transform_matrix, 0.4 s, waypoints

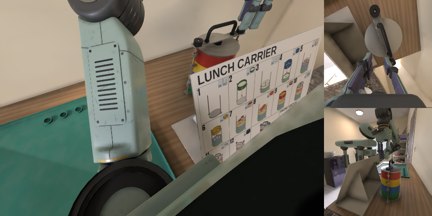R 430 -441 278, 4 -6 -100, 88 -47 6, 31. Base. Head -33 55. Camera 216 -39 437, 48 -31 -82, -54 -84 0
matrix: 0.477 0.878 0.038 0.430 0.878 -0.474 -0.063 -0.441 -0.037 0.063 -0.997 0.278; gripper: 0.031
base: 0.000 0.000 0.000
head: -0.576 0.958

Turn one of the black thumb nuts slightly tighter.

matrix: 0.269 0.963 0.019 0.435 0.963 -0.269 -0.032 -0.349 -0.026 0.027 -0.999 0.270
